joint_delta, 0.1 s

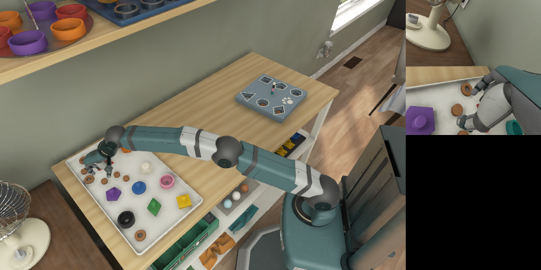R joints -2 60 36 47 0, 842 44 62, 0 0 -100, 100 4 0, 30, tips 15 16 124, 15 78 125, 6 43 74. Torso joints 492. Base. Camera 315 545 898, 17 -67 -72, -97 -22 -2

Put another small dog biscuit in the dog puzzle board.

R500497505495501499t500500500i500500500m500500500 B500500500
